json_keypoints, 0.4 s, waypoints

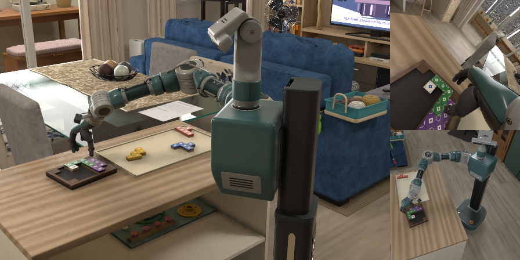R 719 -238 68, -1 -2 -100, 97 -24 0, 64, tips 15 7 125, 24 86 126, 6 87 126, -10 40 66, -21 39 60. Base. Camera -241 1220 788, 32 -88 -35, -94 -34 0
{"arm": {"points": [720.0, -235.7, 188.2, 677.9, -228.4, 68.4, 760.0, -248.4, 68.1], "thumb": [14.8, 7.0, 124.8], "index": [24.2, 86.4, 125.8], "middle": [6.0, 86.6, 125.6], "ring": [-10.0, 40.5, 65.5], "little": [-21.2, 38.9, 59.5]}, "base": [0.0, 0.0, 0.000]}

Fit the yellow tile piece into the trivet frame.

{"arm": {"points": [651.4, -289.7, 195.5, 608.9, -300.3, 75.6, 693.5, -279.8, 75.3], "thumb": [14.9, 5.3, 124.8], "index": [24.2, 87.3, 125.9], "middle": [5.9, 87.7, 125.6], "ring": [-10.1, 40.5, 65.7], "little": [-20.9, 38.8, 59.5]}}
